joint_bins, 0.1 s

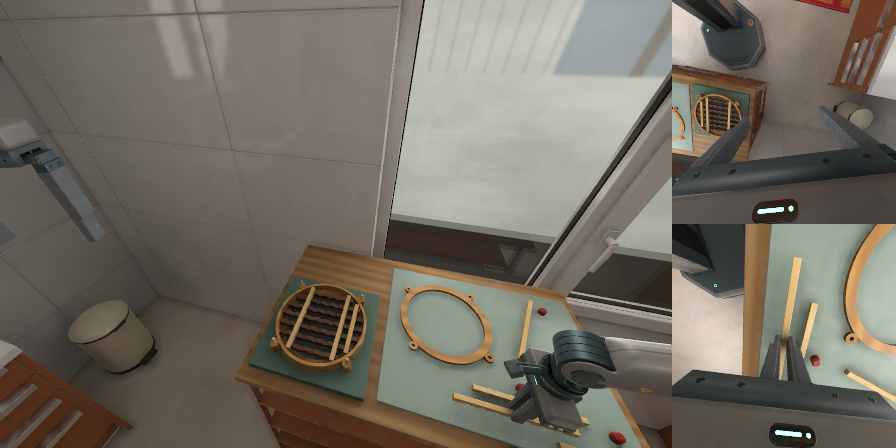R joints 80 85 -122 134 -122 63 -12, 312 -435 57, 0 0 -100, 94 -34 0, 11. L joints 128 67 -99 109 113 -110 44, 473 424 500, 0 0 -100, 0 100 0, 128. Torso joints 800. Base. Camera 140 -7 740, 81 -6 -59, -7 -100 0

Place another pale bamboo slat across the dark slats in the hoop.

127 115 133 129 130 133 148 0 128 128 128 128 128 128 128 255 128 128 128 128
